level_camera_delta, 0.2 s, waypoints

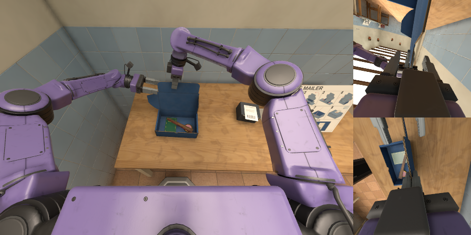R -11 426 470, -14 99 -6, 5 7 100, 7. L -107 439 473, 98 21 -6, 4 6 100, 61. Base. Head 0 57. Camera 699, 0 84 54, 100 0 0

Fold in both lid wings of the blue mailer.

R503501502500499500493 L449507520500489500509 B500500500 E502499
